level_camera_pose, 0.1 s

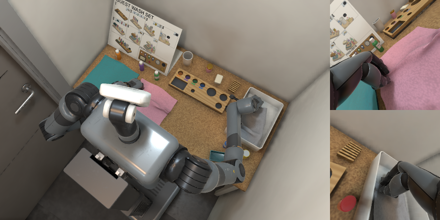R 460 1374 545, 4 100 -6, 76 1 65, 2, tips 15 35 124, 24 52 125, 6 54 125, -13 48 121. L -150 1390 639, 0 100 0, -62 0 -79, 8, tips 17 -35 123, 24 -58 124, 6 -62 124, -13 -55 121. Base. Camera 1408, 0 93 36, 100 0 0
R615844386504600494576501565002t500500500i500500500m500500500r500500500 L462847410500600500438500421008t500500500i500500500m500500500r500500500 B500500500

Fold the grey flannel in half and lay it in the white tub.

R616841386503600494578501563000t506538481i498477489m500488494r500499500 L462848410499600499438499421010t500501500i500499500m500502500
